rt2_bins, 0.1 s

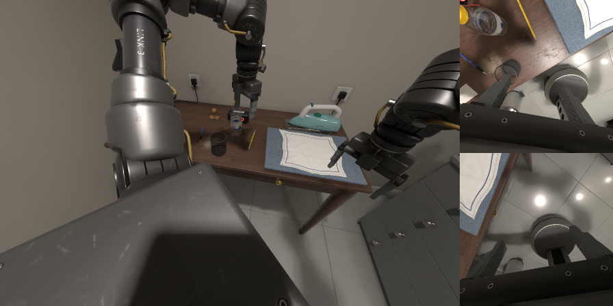R 512 89 993, 0 0 -100, 0 -100 0, 110. L 430 490 1032, 0 0 -100, 0 -100 0, 85. Camera 93 67 1350, 37 58 -72, 84 -54 0

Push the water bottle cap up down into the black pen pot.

0 128 128 128 128 128 128 0 134 141 127 128 128 128 106
